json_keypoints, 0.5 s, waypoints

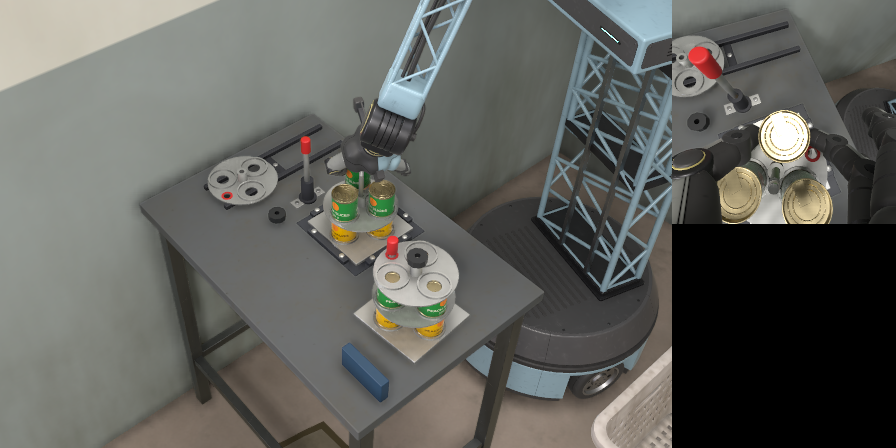R 657 37 147, -8 -56 -82, -99 13 0, 49, tips 0 -37 176, 30 94 176, 0 35 178, -30 96 176. Base. Camera 1225 1204 1324, -28 -63 -72, -91 41 0
{"arm": {"points": [666.0, 104.6, 245.5, 690.8, 32.6, 146.6, 622.7, 41.7, 146.8], "thumb": [0.0, -37.0, 175.7], "index": [30.3, 94.4, 176.2], "middle": [0.0, 34.9, 178.0], "ring": [-30.3, 96.0, 176.1]}, "base": [0.0, 0.0, 0.000]}

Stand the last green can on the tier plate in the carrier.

{"arm": {"points": [666.3, 104.3, 240.5, 684.2, 33.9, 141.4, 630.9, 40.8, 141.4], "thumb": [0.0, -22.6, 172.5], "index": [30.3, 94.3, 176.3], "middle": [0.0, 12.9, 172.1], "ring": [-30.3, 95.7, 176.2]}, "base": [0.7, 0.0, -0.001]}
